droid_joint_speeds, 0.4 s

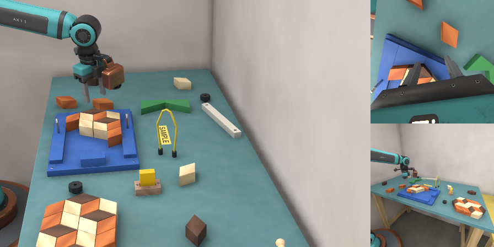R joints 26 -13 116 4 75 38, 482 -184 87, 6 5 -100, 90 43 8, 59. Base. Camera 112 -1746 757, 37 82 -44, 91 -41 0

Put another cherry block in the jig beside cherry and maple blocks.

[-0.30, 0.07, 0.00, -0.12, -0.02, 0.59, 0.46, 0.000, 0.000, 0.000]
